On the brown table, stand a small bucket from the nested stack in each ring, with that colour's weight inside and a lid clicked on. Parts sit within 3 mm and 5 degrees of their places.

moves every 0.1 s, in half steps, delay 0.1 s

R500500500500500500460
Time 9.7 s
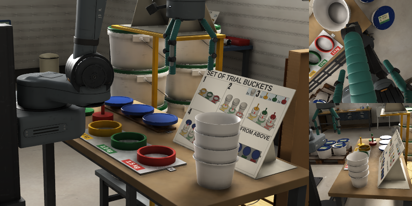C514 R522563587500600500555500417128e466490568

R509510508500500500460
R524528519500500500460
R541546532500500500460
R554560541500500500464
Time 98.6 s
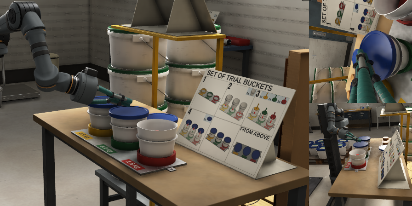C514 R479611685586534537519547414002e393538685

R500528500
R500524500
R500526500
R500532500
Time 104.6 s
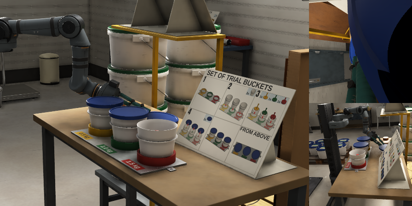C514 R494639748591534475461547421025e419554767

hold
hold
hold
R500498500
R500490500
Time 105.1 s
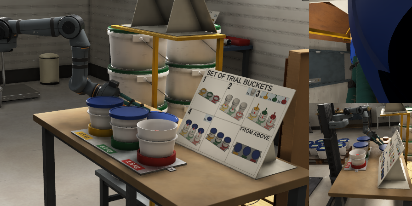C514 R494639748591533475461547421024e419555767

R501478499
R501468499
R501454499500500500500
R500438494499498499500
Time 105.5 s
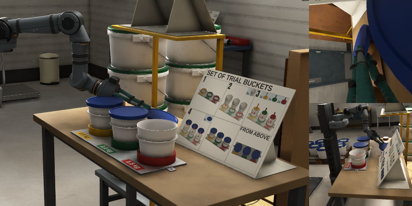C514 R494634747591534476461547421021e418550767

R499418480500494494500
R495406461500492492500
R491412435498490487500
R489426420499486486500
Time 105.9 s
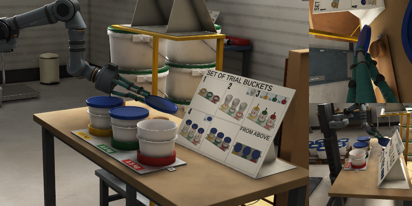C514 R493617743592531478465548419021e414535762

R489444406499484483500
R487456399498484485500
R485468395498484485500
R485476392499484483500
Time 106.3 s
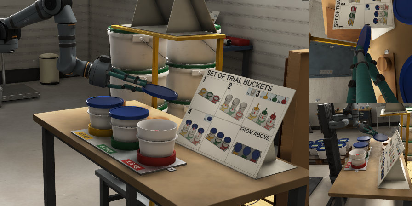C514 R491604725597521488478550416021e409530739

R484484390499484483500
R483490388498484485500
R483494388498486485500
R484498390499488486500
